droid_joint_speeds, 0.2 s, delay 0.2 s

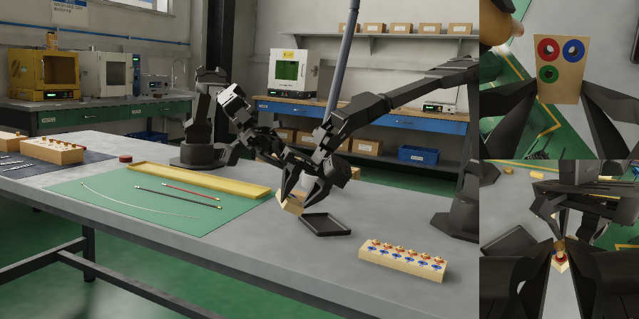R joints 49 43 52 42 47 110, 429 103 980, 5 80 -60, 98 9 20, 13. L joints 36 20 92 13 46 73, 462 143 916, 23 -36 -91, -65 63 -41, 44. Camera 1227 511 1201, -81 -54 -23, -57 82 6

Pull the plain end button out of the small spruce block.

[-0.11, -0.40, 0.44, 0.02, 0.12, -0.30, 0.95, -0.10, 0.03, 0.05, 0.00, 0.04, -0.69, 0.49]
